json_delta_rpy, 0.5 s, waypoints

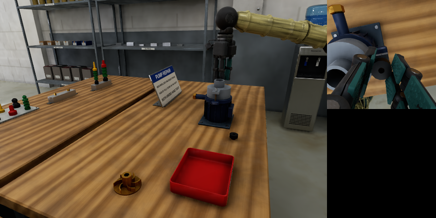R 707 -443 183, 0 -1 -100, -39 -92 1, 26. Camera 491 471 390, 46 -81 -36, -88 -48 -3

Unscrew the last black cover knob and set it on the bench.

{"arm": {"position": {"x": 0.3, "y": 0.5, "z": 0.1}, "rotation": {"roll": 0.3, "pitch": 0.4, "yaw": 20.8}, "grip": 0.18}}
